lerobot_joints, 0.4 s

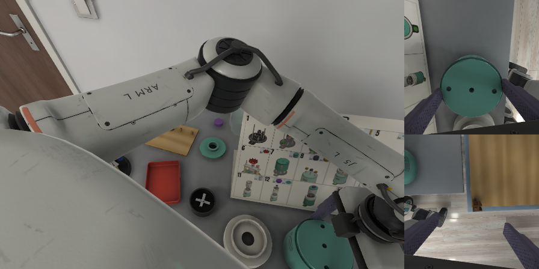R joints 43 92 -42 123 -89 90 22, 329 -410 964, 0 0 -100, 18 -98 0, 128. L joints 88 -11 -106 78 -88 74 30, 378 -122 862, 0 0 -100, -86 -51 0, 117. Torso joints 393. Base. Head 36 49. Camera 133 46 1359, 53 39 -75, 59 -81 0
{"right_j1.pos": 42.7, "right_j2.pos": 91.6, "right_j3.pos": -42.3, "right_j4.pos": 123.0, "right_j5.pos": -88.7, "right_j6.pos": 89.8, "right_j7.pos": 21.8, "right_grip.pos": 100, "left_j1.pos": 88.4, "left_j2.pos": -10.6, "left_j3.pos": -106.4, "left_j4.pos": 78.1, "left_j5.pos": -88.2, "left_j6.pos": 74.1, "left_j7.pos": 29.5, "left_grip.pos": 91, "t1.pos": 392.9, "forward.pos": 0.0, "left.pos": 0.0, "turn_left.pos": 0.0, "pan.pos": 36.1, "tilt.pos": 49.0}

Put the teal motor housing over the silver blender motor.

{"right_j1.pos": 42.7, "right_j2.pos": 91.6, "right_j3.pos": -42.3, "right_j4.pos": 123.1, "right_j5.pos": -88.7, "right_j6.pos": 89.8, "right_j7.pos": 21.9, "right_grip.pos": 100, "left_j1.pos": 94.3, "left_j2.pos": -6.4, "left_j3.pos": -101.8, "left_j4.pos": 85.0, "left_j5.pos": -84.5, "left_j6.pos": 78.2, "left_j7.pos": 33.2, "left_grip.pos": 83, "t1.pos": 392.9, "forward.pos": -0.1, "left.pos": 0.0, "turn_left.pos": 0.0, "pan.pos": 36.1, "tilt.pos": 49.0}
